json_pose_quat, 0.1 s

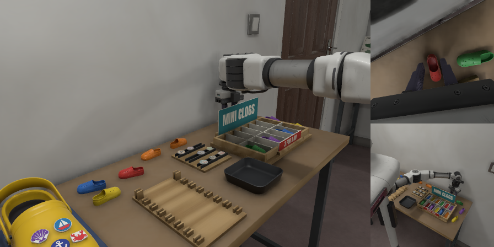R 684 -512 31, -1 0 -100, -57 -82 1, 34. Base. Camera 403 514 385, 40 -85 -33, -91 -41 -3
{"arm": {"position": [0.684, -0.512, 0.031], "rotation": [0.002, 0.954, -0.300, -0.003], "gripper": 0.034}, "base": [0.000, 0.000, 0.000]}

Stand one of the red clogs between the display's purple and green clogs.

{"arm": {"position": [0.684, -0.512, 0.025], "rotation": [0.002, 0.954, -0.300, -0.002]}}
